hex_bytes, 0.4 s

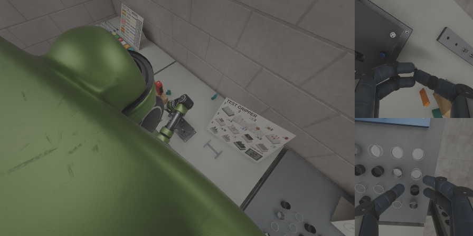R 619 710 -433, 0 100 0, -63 0 -78, 30, tips 0 -24 146, 12 23 146, -12 23 146. L -48 808 425, -15 99 3, -92 -15 37, 0, tips 0 8 130, 12 -8 131, -12 -4 129. Base. Camera 889, 0 90 43, 100 0 0

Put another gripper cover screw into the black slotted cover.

8037FD803800800800C228008008008008008008008008007495AF78B8007DE9B3FFF800800800800800800800800800800800800
